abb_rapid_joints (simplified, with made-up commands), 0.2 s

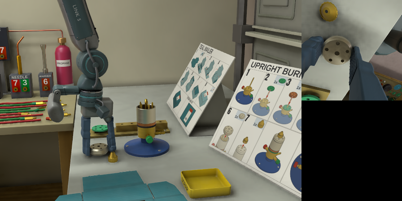R joints 12 48 116 0 20 -89, 471 -91 17, -8 2 -100, -97 22 9, 55. Torso joints 229. Base. Camera 97 -1012 427, 52 82 -26, 84 -54 -1
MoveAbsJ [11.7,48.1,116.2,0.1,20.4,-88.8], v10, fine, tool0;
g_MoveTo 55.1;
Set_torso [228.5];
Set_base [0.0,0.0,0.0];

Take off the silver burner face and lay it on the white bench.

MoveAbsJ [11.7,48.6,116.1,0.1,19.7,-88.8], v30, fine, tool0;
g_MoveTo 45.2;
